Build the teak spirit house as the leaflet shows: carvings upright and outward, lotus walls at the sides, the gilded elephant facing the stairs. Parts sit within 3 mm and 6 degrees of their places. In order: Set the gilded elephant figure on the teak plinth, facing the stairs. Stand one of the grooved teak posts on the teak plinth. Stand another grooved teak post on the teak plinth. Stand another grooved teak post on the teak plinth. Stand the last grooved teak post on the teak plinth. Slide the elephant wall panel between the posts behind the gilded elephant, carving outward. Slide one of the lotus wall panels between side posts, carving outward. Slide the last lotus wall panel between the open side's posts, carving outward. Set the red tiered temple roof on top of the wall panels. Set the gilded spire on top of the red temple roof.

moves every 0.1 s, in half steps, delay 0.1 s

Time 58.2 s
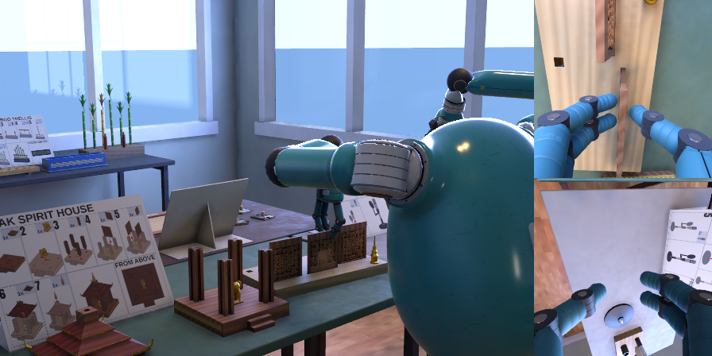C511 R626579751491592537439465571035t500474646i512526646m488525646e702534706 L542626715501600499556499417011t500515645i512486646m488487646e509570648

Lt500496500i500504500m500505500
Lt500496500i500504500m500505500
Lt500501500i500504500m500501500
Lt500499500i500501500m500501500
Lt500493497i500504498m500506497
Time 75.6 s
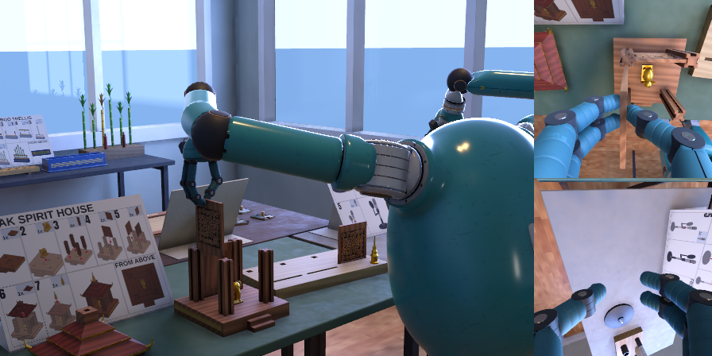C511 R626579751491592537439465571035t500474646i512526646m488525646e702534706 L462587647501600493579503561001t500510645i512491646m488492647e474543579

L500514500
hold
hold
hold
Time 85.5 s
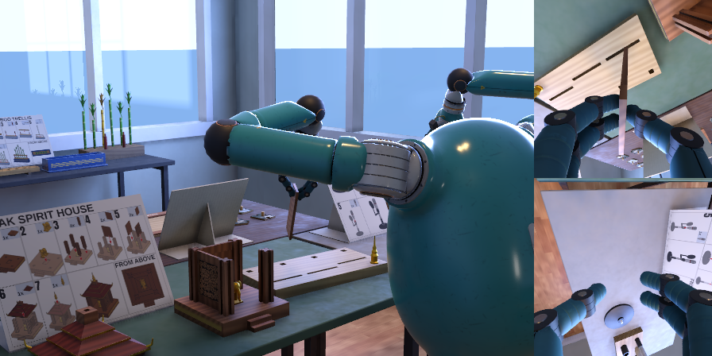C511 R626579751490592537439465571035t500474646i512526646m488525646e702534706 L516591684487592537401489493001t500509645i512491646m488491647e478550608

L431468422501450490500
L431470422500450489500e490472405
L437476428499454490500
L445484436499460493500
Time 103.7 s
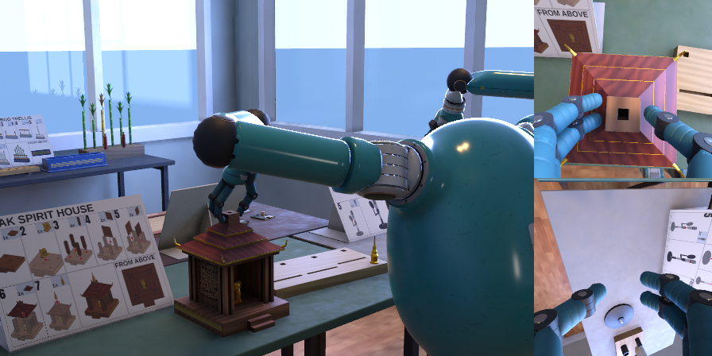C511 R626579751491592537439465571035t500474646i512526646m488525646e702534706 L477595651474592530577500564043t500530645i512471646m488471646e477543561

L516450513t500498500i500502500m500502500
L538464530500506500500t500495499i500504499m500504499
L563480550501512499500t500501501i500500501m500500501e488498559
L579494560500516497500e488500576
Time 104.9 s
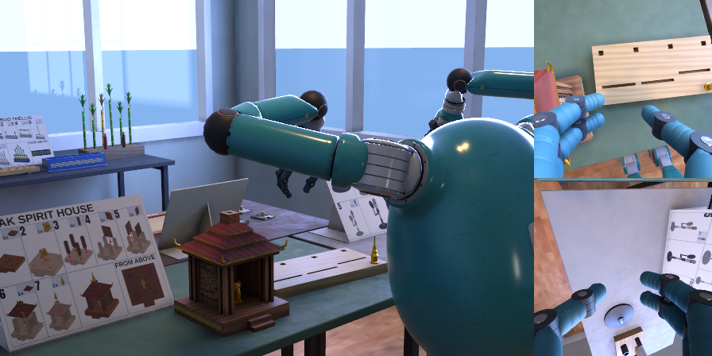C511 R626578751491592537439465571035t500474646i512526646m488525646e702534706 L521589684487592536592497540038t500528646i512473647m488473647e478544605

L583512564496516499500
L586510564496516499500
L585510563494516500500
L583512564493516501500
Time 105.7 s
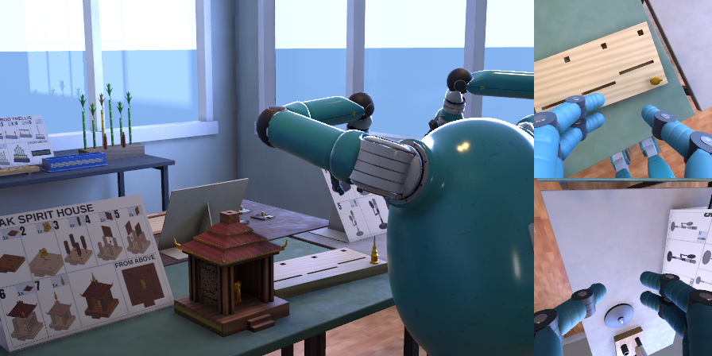C511 R626579751491592537439465571035t500474646i512526646m488525646e702534706 L558595712495596527598500518038t500528646i512473647m488473647e505546644

L573546557493514499500
L562564548494512500500
L547580536497510500500
L528586523499506499500
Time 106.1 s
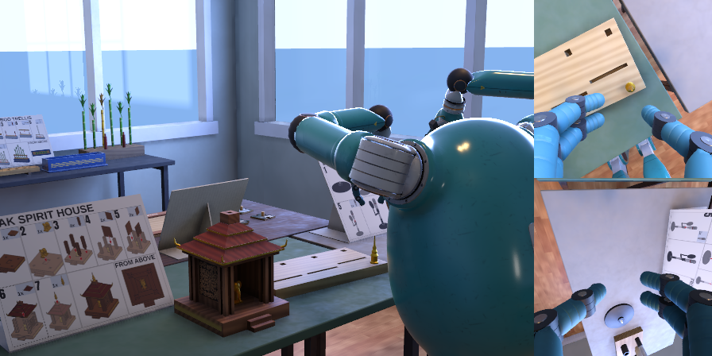C511 R626579751491592537439465571035t500474646i512526646m488525646e702534706 L573607724498598521600501508038t500528646i512473647m488473647e523551655

L511582509
L501568501
L500550500
L500526500
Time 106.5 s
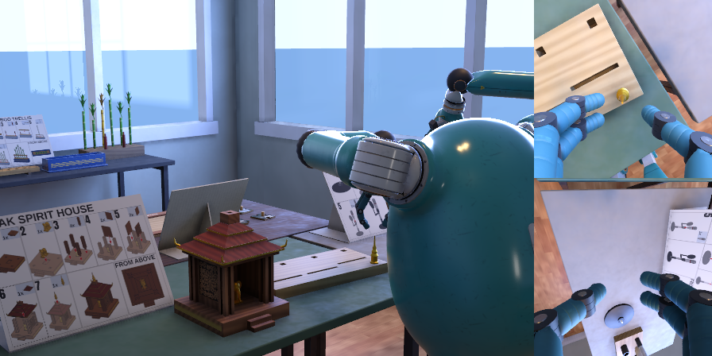C511 R626579751491592537439465571035t500474646i512526646m488525646e702534706 L576623726499598520600500507038t500528646i512473647m488473647e528561658

hold
L500500500
hold
L500502500
L501516501
L501532501
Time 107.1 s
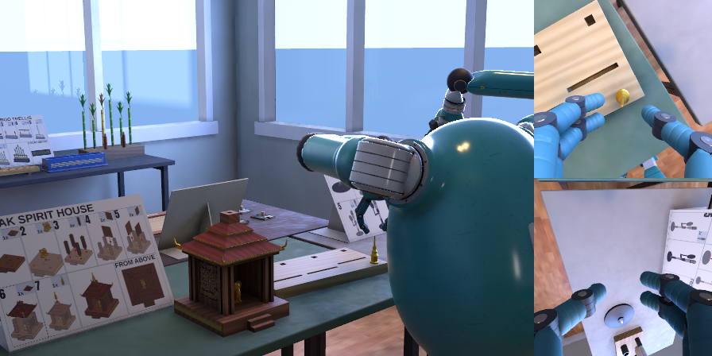C511 R626579751491592537439465571035t500474646i512526646m488525646e702534706 L576626726499598521600500507038t500528646i512473647m488473647e528563658

L501542501
L500544500
L500542500
L500540500
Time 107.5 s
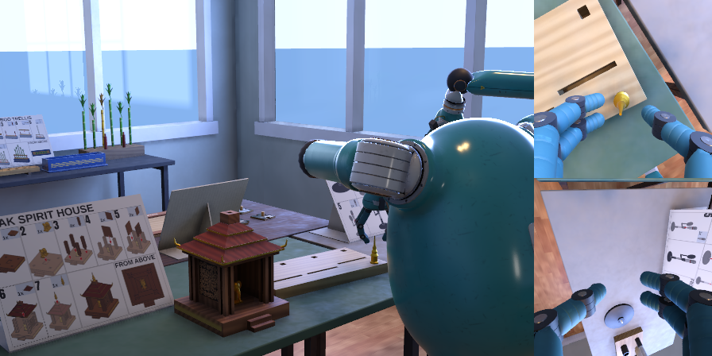C511 R626579751491592537439465571035t500474646i512526646m488525646e702534706 L576634726499598520600500507038t500528646i512473647m488473647e529568658

L500538500
L500536500
L500532500
L500526500t500496500i500504500m500504500
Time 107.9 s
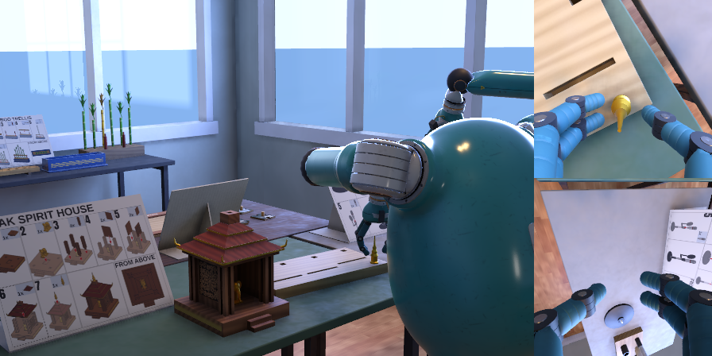C511 R626579751491592537439465571035t500474646i512526646m488525646e702534706 L576643726499598520600500507038t500528646i512473647m488473647e531572657

L500518500t500495500i500506500m500506500
L500510500t500494500
L500506500t500495500i500506500m500506500
L500504500t500495500i500506500m500506500
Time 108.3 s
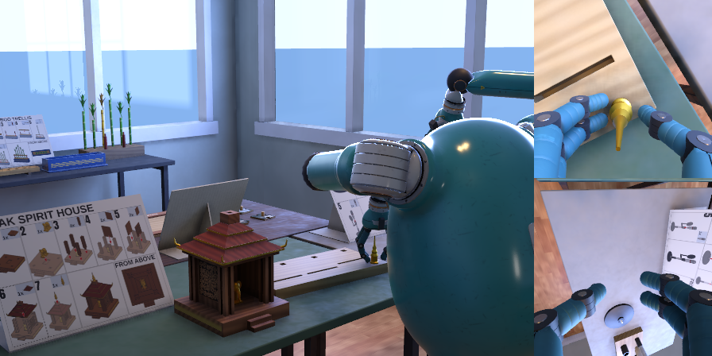C511 R626579751491592537439465571035t500474646i512526646m488525646e702534706 L576647726498598520600500507029t500523646i512478647m488478647e531575657

L500504500t500495500i500506500m500506500
L500504500t500495500i500506500m500506500
Lt500495500i500506500m500506500
Lt500495500i500506500m500506500
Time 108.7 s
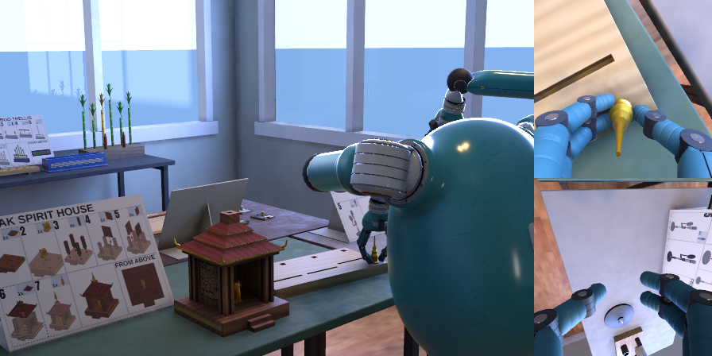C511 R626579751491592537439465571035t500474646i512526646m488525646e702534706 L576648726498598521600500507016t500517646i512484647m488484647e532575657

Lt500495500i500506500m500506500
Lt500500499i500501499m500504499
L503500500t500496498i500504498m500505498
L503486500t500492497i500506497m500507497
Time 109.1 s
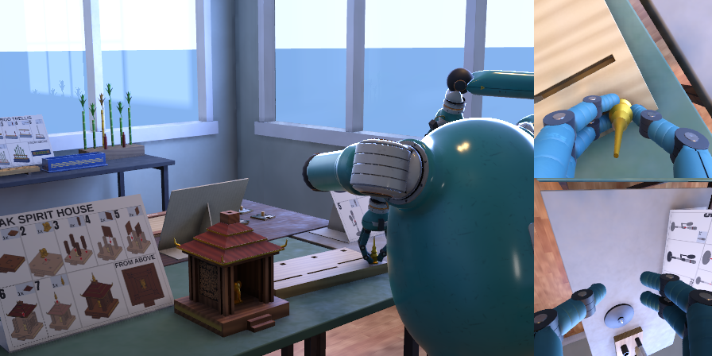C511 R626579751491592537439465571035t500474646i512526646m488525646e702534706 L576648726498598520600500507011t500515646i512488648m488486648e532575657

L501466499t500490496i500507497m500507497
L500454500t500492497i500505498m500507497
L500456500t500493497
L499472501t500494498
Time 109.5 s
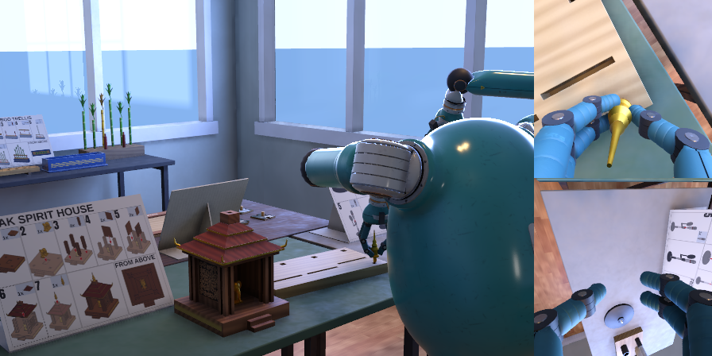C511 R626579751491592537439465571035t500474646i512526646m488525646e702534706 L576642726498598521600500507009t500513645i512489647m488486647e530572657

hold
hold
L500500500
L499496499
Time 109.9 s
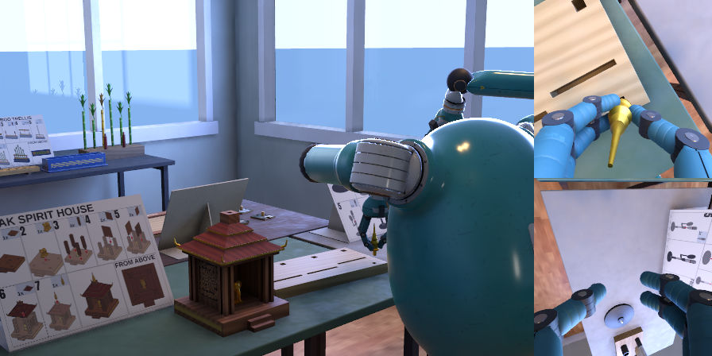C511 R626579751491592537439465571035t500474646i512526646m488525646e702534706 L576638726499598521600500507009t500513645i512489647m488486647e530570658

L490480493503500500500
L476462482504498501500
L455452466504498501500
L438448452506498503500
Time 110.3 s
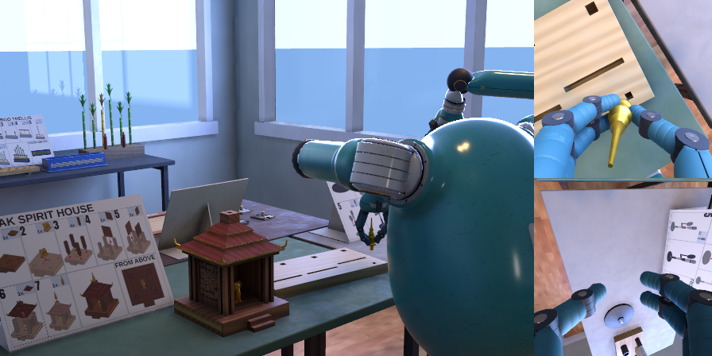C511 R626579751490592537439465571035t500474646i512526646m488525646e702534706 L572632723498597523600501507009t500513645i512489647m488486647e525567656

L428448445508498503500t500493497i500506498m500508497
L425450442508498503500t500492497m500509497
L424454440506498503500t500491496i500507497m500510496
L421456440506498503500
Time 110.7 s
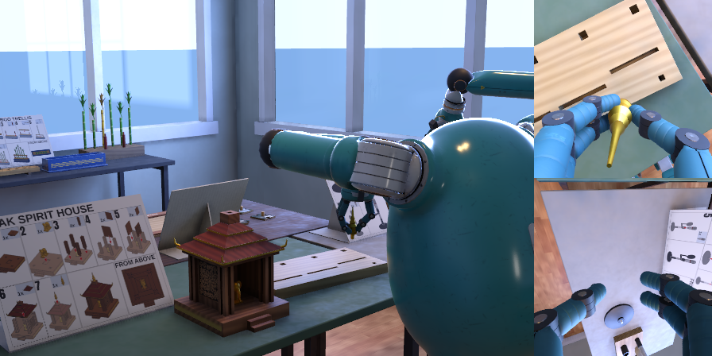C511 R626579751490592537439465571035t500474646i512526646m488525646e702534706 L554619710495595530600503509009t500513645i512489647m488487647e502557643

L421458440506496503500
L421458440506496503500
L421458440
L421458440501498501500
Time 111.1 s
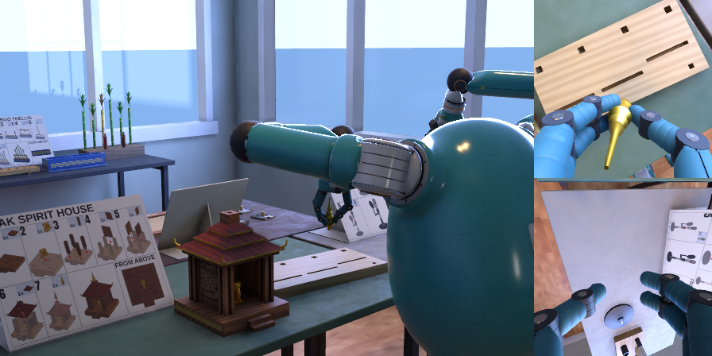C511 R626579751490592537439465571035t500474646i512526646m488525646e702534706 L539611698492594534599504511008t500513645i512489646m488487647e490553630

L422458442499498501500
L422458442497498500500
L422456442494496500500
L421456443493496501500t500495498i500504499m500508497
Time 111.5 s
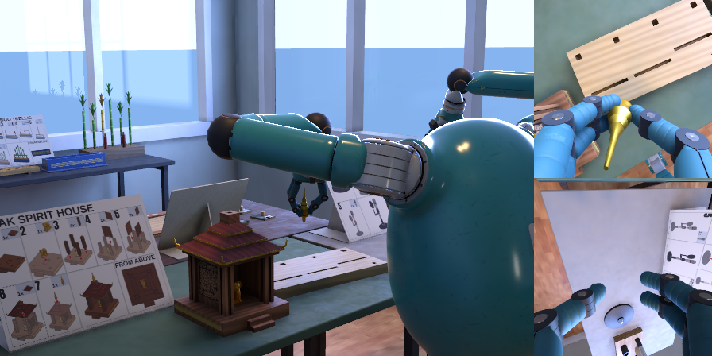C511 R626579751490592537439465571035t500474646i512526646m488525646e702534706 L522602685491594534599505513008t500513645i512489646m488487647e479547610

L421456443492498500500
L421458443490498499500t500494498
L420458442487496499500
L420458442484496499500
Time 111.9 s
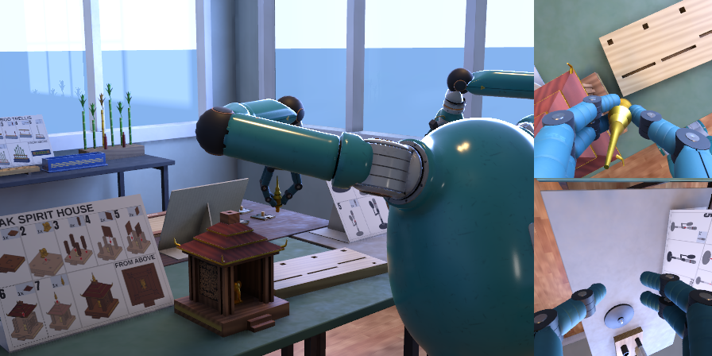C511 R626579751490592537439465571035t500474646i512526646m488525646e702534706 L504592672491596528599505515009t500513645i512489647m488487647e475542591

L421460443486498500500
L422464445486498500500e504480445
L429472449487496499500
L438480455490496499500
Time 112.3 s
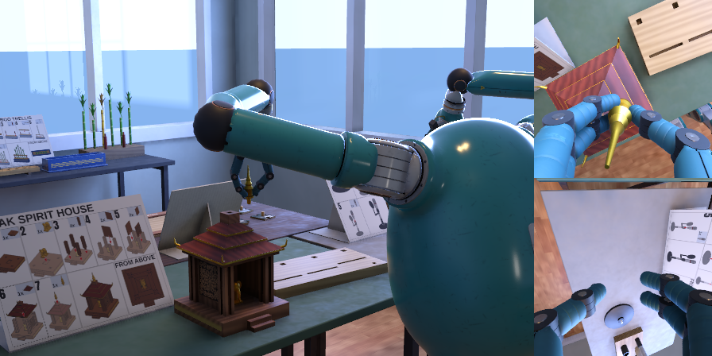C511 R626579751491592537439465571035t500474646i512526646m488525646e702534706 L487584659491598518599506516009t500513645i512489647m488487647e476538578

L452494466492498500500
L468510476493500501500
L483512489
hold
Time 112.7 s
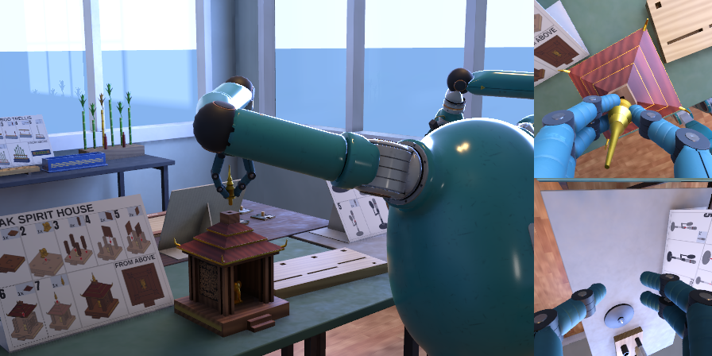C511 R626579751491592537439465571035t500474646i512526646m488525646e702534706 L478583652492599512598506516009t500513645i512489647m488487647e476538571

L500500500500498500500
hold
hold
L500502500499500501500
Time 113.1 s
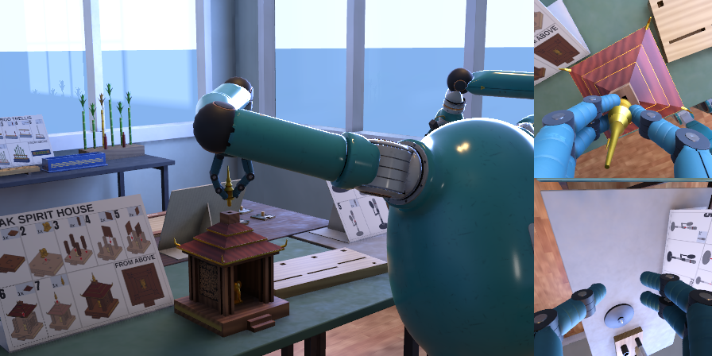C511 R626579751491592537439465571035t500474646i512526646m488525646e702534706 L477584651491599512598506517009t500513645i512489647m488487647e476538571

L501506501497500503500
L501512501497500503500
L503514500
L501516499
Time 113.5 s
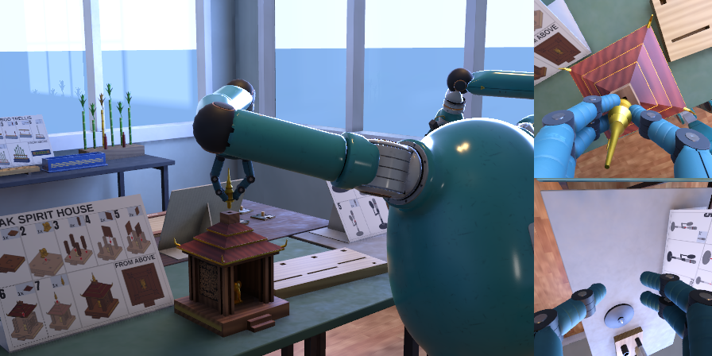C511 R626579751491592537439465571035t500474646i512526646m488525646e702534706 L478585652490599511598508517009t500513645i512489647m488487647e476538572

L500516500
L500518500
L500518500
L500518500
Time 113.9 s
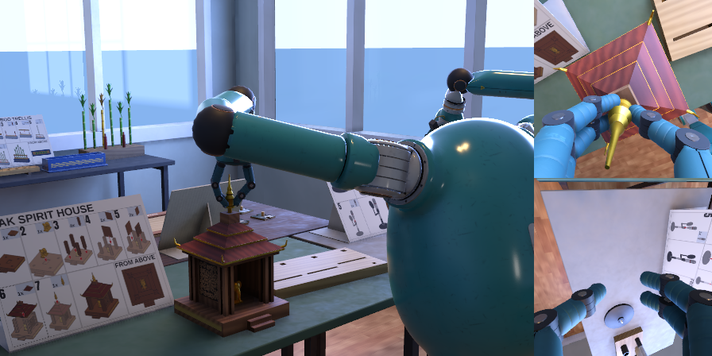C511 R626579751491592537439465571035t500474646i512526646m488525646e702534706 L478589652490599511598508517009t500513645i512489647m488487647e476539572

L500518500
L500514500
hold
Li500505498m500509496
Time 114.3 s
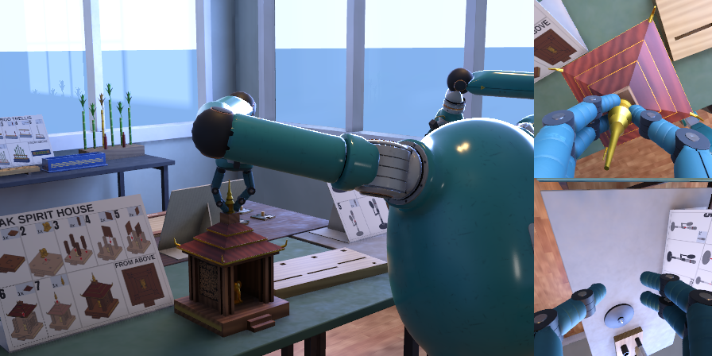C511 R626578751491592537439465571035t500474646i512526646m488525646e702534706 L478592652490599511598508517009t500513645i512489647m488487647e476540571

Lt500492497i500506498m500510495
Lt500494497i500505498m500508496
L500500500t500498499i500502499m500503499
Lt500501500i500499500m500499500
L500498500t500502500i500498500m500498500
Lt500503500i500496500m500496500
Lt500504500i500496500m500496500
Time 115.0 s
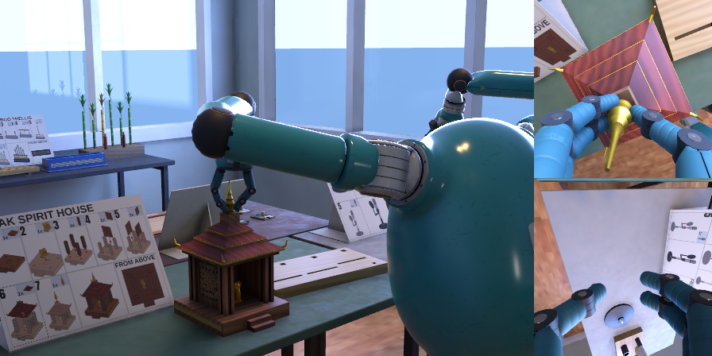C511 R626579751491592537439465571035t500474646i512526646m488525646e702534706 L478592652490599511598508517012t500515645i512487647m488485647e475540572

Lt500511500i500487500m500489500
Lt500509500i500489500m500491500
Li500492500m500494500
hold
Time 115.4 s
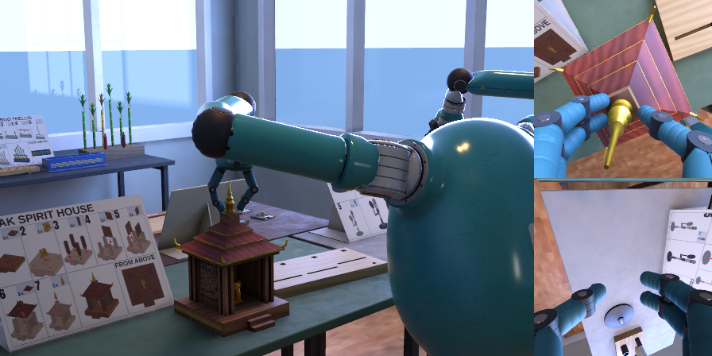C511 R626579751491592537439465571035t500474646i512526646m488525646e702534706 L478592652490599511598508517032t500525645i512477647m488476647e475540571

L500492500
L500472500
L500454500
L500446500
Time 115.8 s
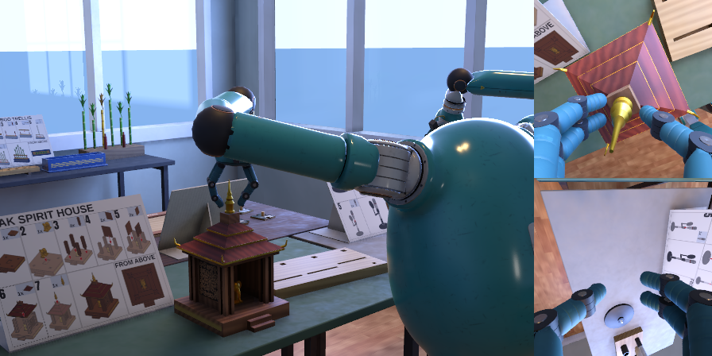C511 R626579751491592537439465571035t500474646i512526646m488525646e702534706 L478587652490599511598508517034t500526645i512475647m488475647e476540572

L499442501
L500440500e507474510
L501442499t500508501i500492500m500492500
L507450496501500501500t500513501i500487500m500487500
